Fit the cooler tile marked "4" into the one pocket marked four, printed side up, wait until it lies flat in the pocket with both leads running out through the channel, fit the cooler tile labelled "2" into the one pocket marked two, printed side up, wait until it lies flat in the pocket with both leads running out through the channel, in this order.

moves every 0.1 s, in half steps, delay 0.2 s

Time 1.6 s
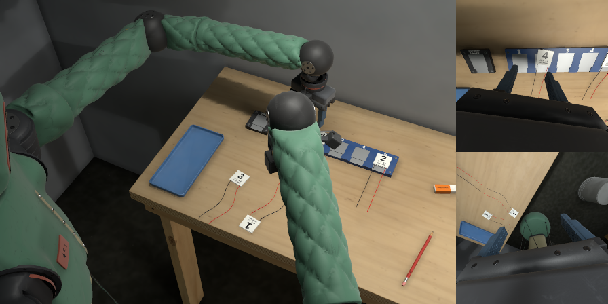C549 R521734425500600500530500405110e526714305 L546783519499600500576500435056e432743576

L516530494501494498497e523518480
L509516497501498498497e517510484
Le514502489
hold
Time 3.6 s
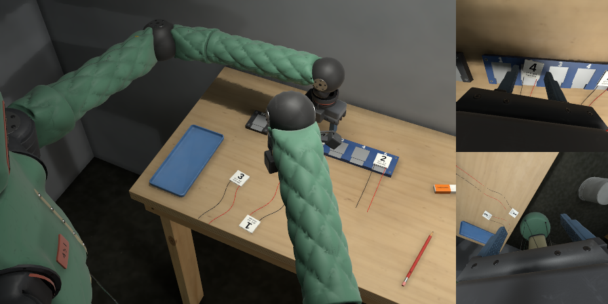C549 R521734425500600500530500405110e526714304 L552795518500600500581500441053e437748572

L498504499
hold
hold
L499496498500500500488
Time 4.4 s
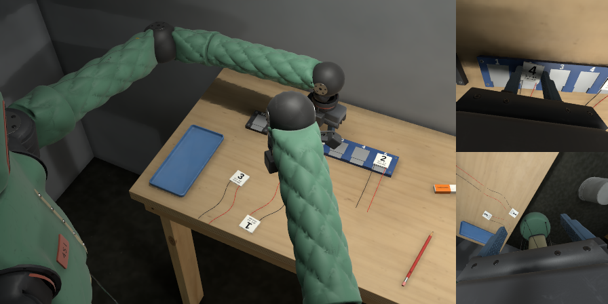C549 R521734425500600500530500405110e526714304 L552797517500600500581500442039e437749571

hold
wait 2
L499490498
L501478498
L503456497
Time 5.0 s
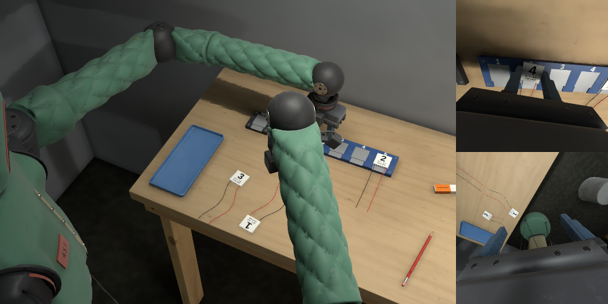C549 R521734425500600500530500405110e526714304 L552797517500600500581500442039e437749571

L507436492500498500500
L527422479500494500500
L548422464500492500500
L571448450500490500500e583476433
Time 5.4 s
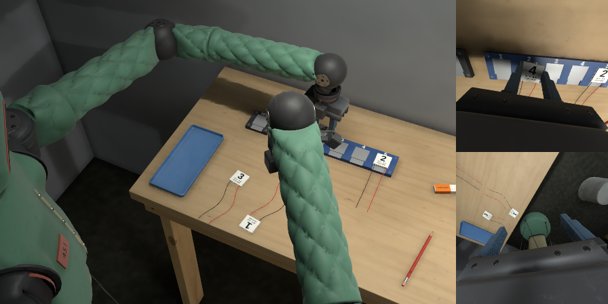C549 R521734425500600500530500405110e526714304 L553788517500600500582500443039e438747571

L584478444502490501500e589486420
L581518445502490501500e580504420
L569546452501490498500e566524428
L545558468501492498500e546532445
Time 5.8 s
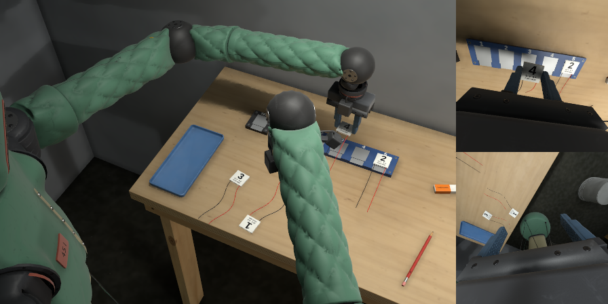C549 R521734425500600500530500405110e526714304 L569780507499600500586501448039e452741561

L521556485501492498500e525532466
L506548495e513532479
L500532500e508520486
L498522501e508514488
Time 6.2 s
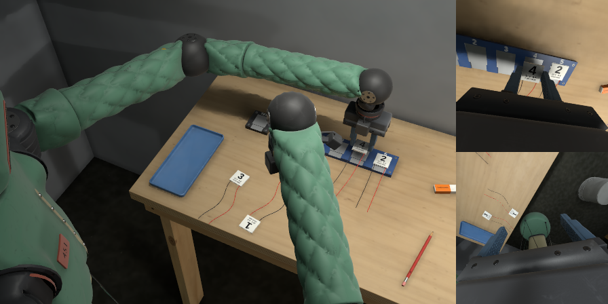C549 R521734424500600500530500405110e526714304 L577792502499600500589501454039e461745551

L498514501500498500500e508512488
Le511514484
L498500499
hold
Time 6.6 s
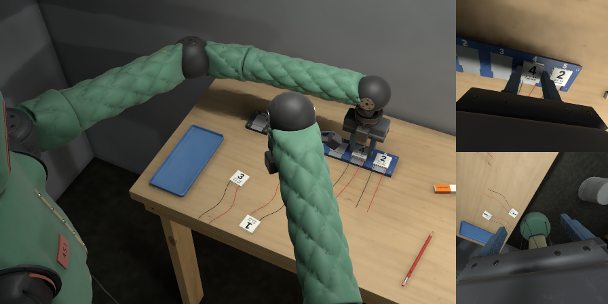C549 R521734424500600500530500405110e526714304 L578796502500600500589500455039e461747551

hold
L498498501
L498500501
hold
L498500499
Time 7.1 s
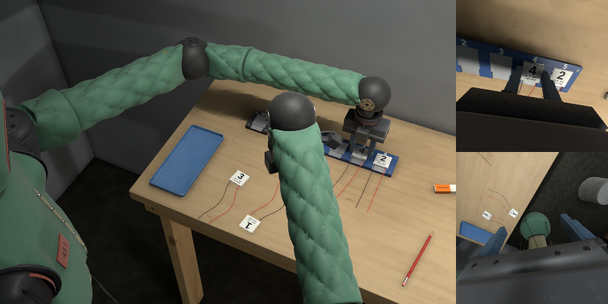C549 R521734425500600500530500405110e526714304 L578797502499600500589500455039e461748551

L498500499
L498502499
hold
hold
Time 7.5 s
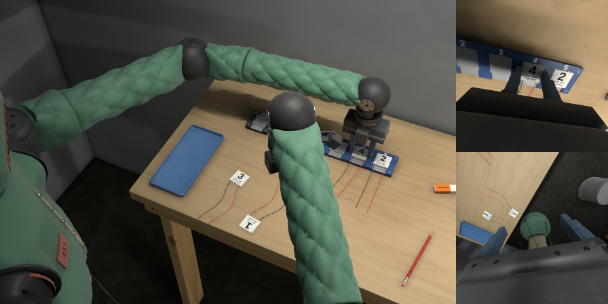C549 R521734425500600500530500405110e526714304 L578797502499600500589501455039e461749551

L498498499500500500510
L498498499500500500508
hold
hold
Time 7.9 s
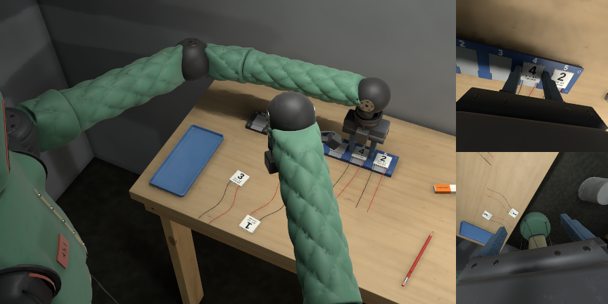C549 R521734425500600500530500405110e526714304 L578798502500600500589500455049e461749551

L496496501
hold
hold
hold
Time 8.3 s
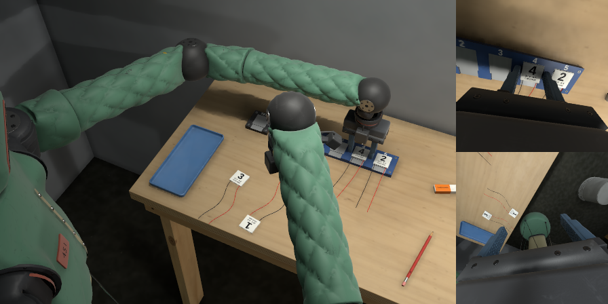C549 R521734425500600500530500405110e526714304 L578798502500600500589500455047e461749551

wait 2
L498492499
L501486498
L508474494
L518468489501502498503
L536476477
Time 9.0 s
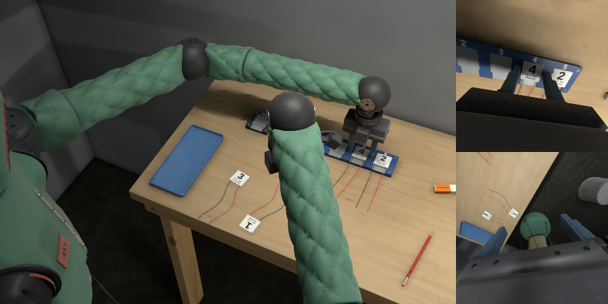C549 R521734425500600500530500405110e526714304 L578796502500600500589500455047e461749551

L549490469
L547500470
L536502477
L521502487
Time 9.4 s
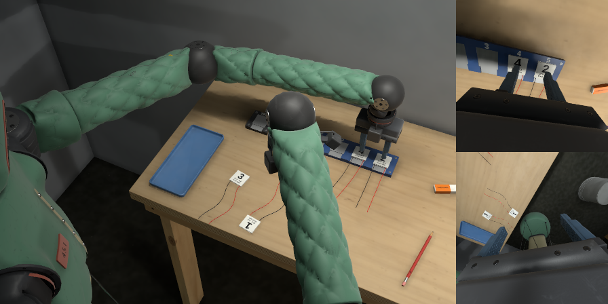C549 R521734425500600500530500405110e526714304 L586793497500600500589500454050e467746544

L511498493e522498469
L505496497
L501496498
hold
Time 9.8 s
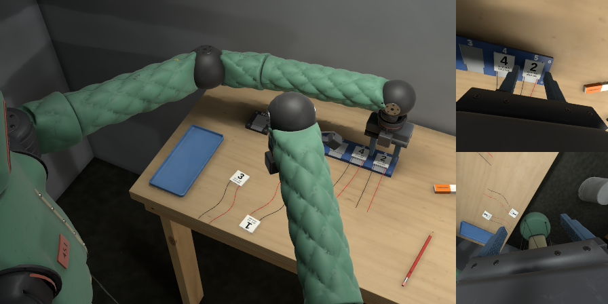C549 R521734424500600500530500405110e526714304 L591794495500600500589500454050e471746539

hold
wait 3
L496496505
hold
hold
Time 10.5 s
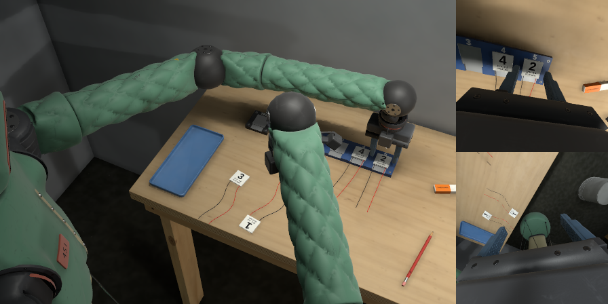C549 R521734424500600500530500405110e526714304 L591794494500600500589500454050e471745538

L496498499
hold
L498502499
L499508498
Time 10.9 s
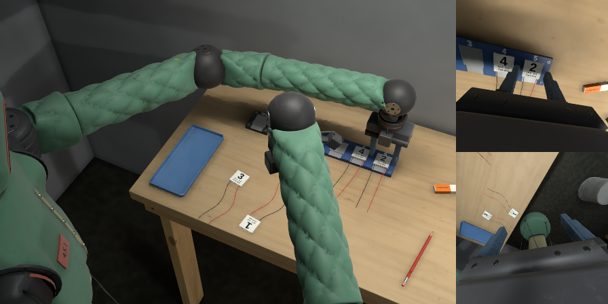C549 R521734424500600500530500405110e526714304 L591794495500600500589500454050e471745538

L499514498
L498512499
L498506501500500500497
L496504501
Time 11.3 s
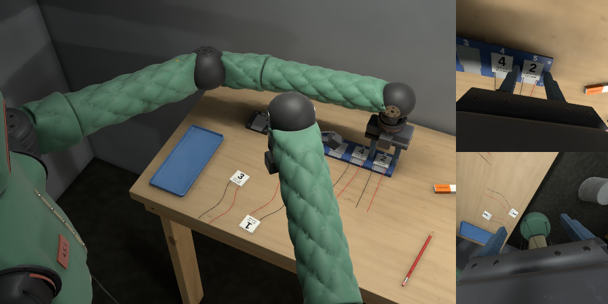C549 R521734424500600500530500405110e526714304 L591796494500600500589500454050e471746538

L496500499500500500488
hold
L498498501
L498498501
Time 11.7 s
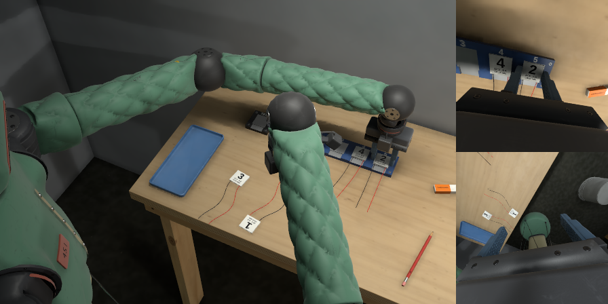C549 R521734424500600500530500405110e526714304 L591797494500600500589500454039e471747538

L498498501500500500495
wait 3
L498490501
L498478501
L493454504
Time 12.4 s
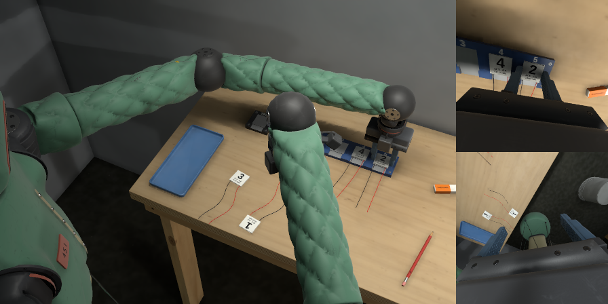C549 R521734424500600500530500405110e526714304 L591798494500600501589500454039e471747538

L483432507
L458422521e486474525
L433430534e467480548
L412450549e448490568
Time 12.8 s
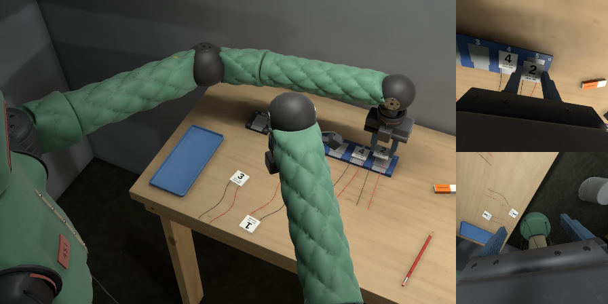C549 R521734424500600500530500405110e526714304 L589788495500600500589500454039e471744540

L402470554e436502575
L397492557e429512575
L398506555
L403524550
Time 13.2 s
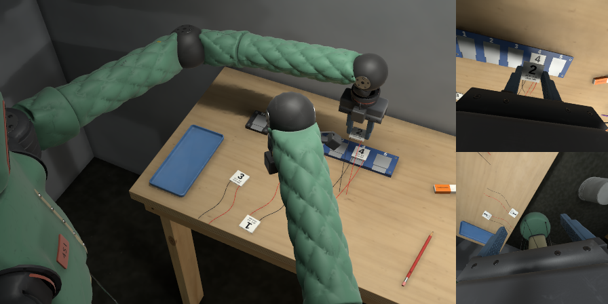C549 R521734424500600500530500405110e526714304 L571779504501600501589500454039e459740555

L413542545
L436556533
L463558518
L484548506
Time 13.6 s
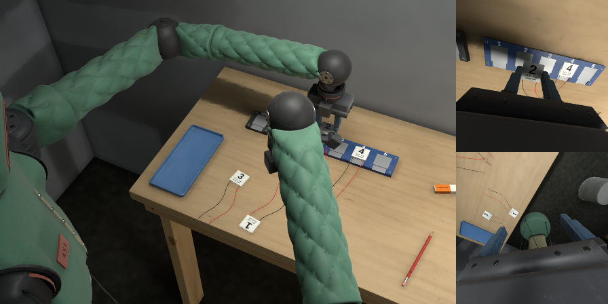C549 R521734425500600500530500405110e526714304 L553785514501600500589500454039e442744569

L494534500e501514496
L496522499
L499512498
hold
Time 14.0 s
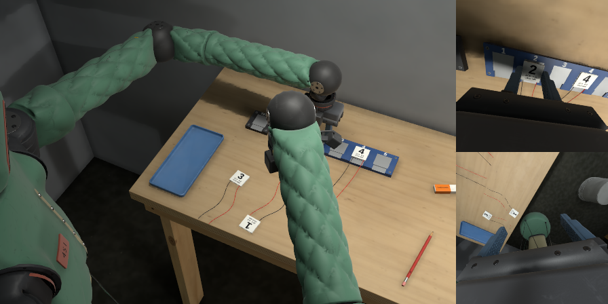C549 R521734425500600500530500405110e526714305 L550795516500600500589500454039e436749572

L499498498
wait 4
L499496496
L500496494
hold
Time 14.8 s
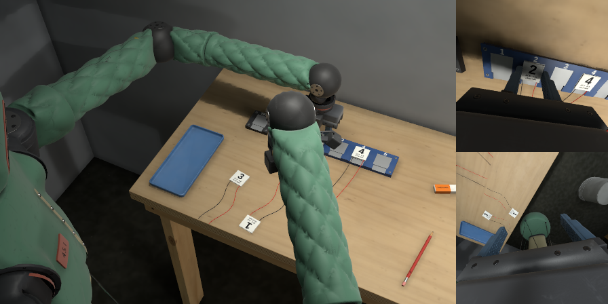C549 R521734425500600500530500405110e526714304 L550797516500600500589500454039e436750572

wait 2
L498498499
L498500501
L498502501
hold
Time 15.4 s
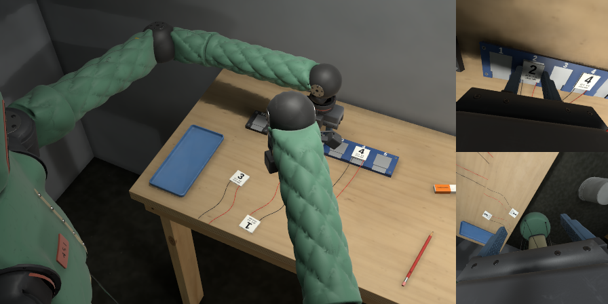C549 R521734425500600500530500405110e526714304 L550797515500600500589500454039e437750572

L498500499
L499500498
hold
hold
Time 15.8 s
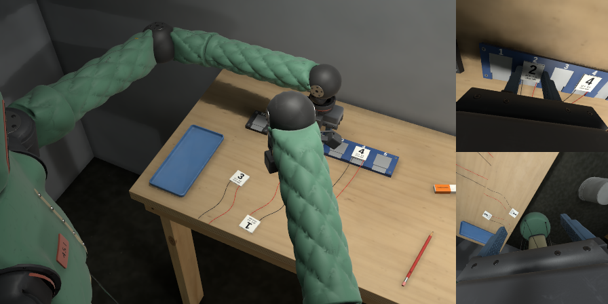C549 R521734425500600500530500405110e526714304 L550797516500600500589500454039e436750572

hold
L498498499498500499510
L498498499498500499508
hold
hold
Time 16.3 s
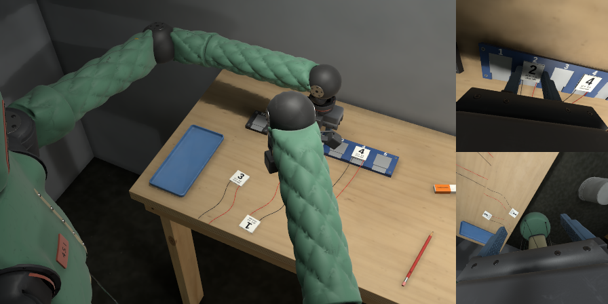C549 R521734425500600500530500405110e526714304 L550798516500600500589500454039e436750572

hold
L499490498
L499482498
L496464499
L493446502500500500511
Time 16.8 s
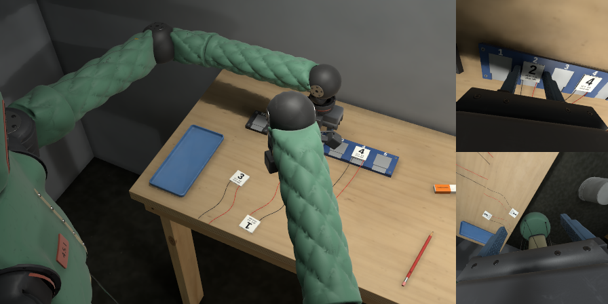C549 R521734425500600500530500405110e526714304 L550797516500600500589500454047e436750572

L483424507
L471418512500500500518
L461428518e483470516
L461446518500500500511e481478515
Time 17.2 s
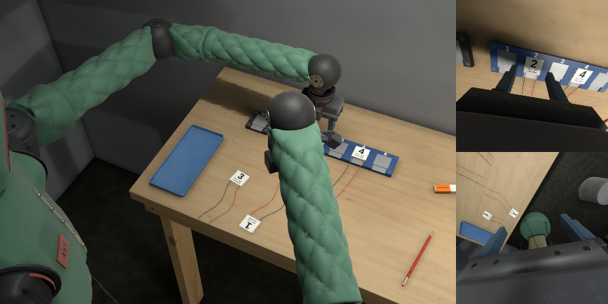C549 R521734425500600500530500405110e526714304 L548788516500600500589500454058e436747573

L468464516
L476478510
L486488504
hold
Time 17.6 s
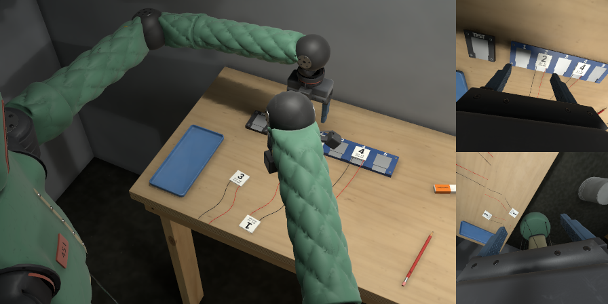C549 R521734425500600500530500405110e526714304 L541776520500600499589499454080e430741577

hold
hold
hold
hold
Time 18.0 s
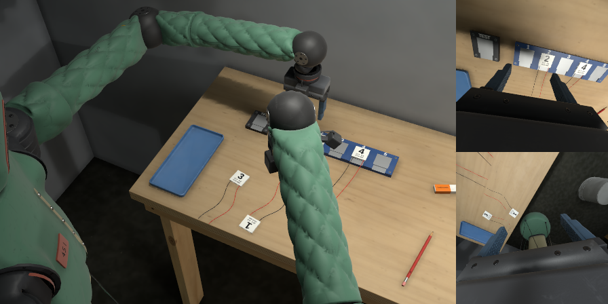C549 R521734425500600500530500405110e526714304 L540775521500600499589500454080e429741578

hold
hold
hold
hold
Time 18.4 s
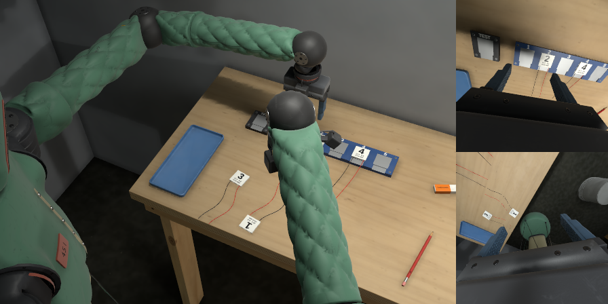C549 R521734425500600500530500405110e526714304 L540775521500600499589500454080e428741578

hold
L498496499
hold
hold
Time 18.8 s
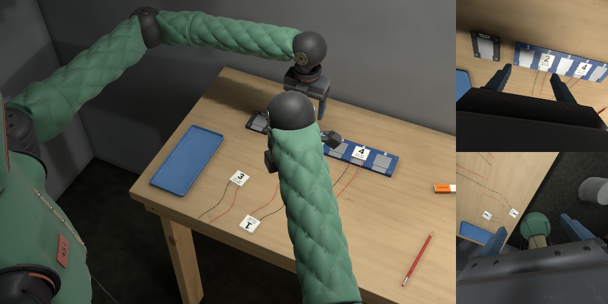C549 R521734425500600500530500405110e526714304 L540775521500600499589500454080e428741578

hold
hold
hold
hold
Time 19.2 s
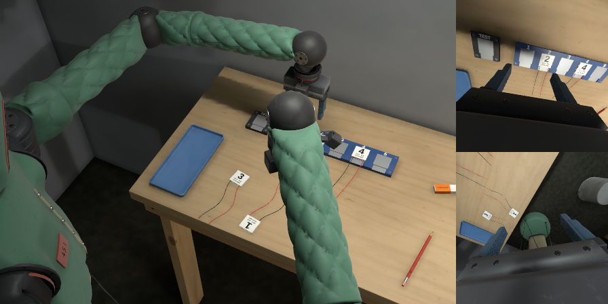C549 R521734425500600500530500405110e526714304 L540775521500600499589500454080e428741578

done
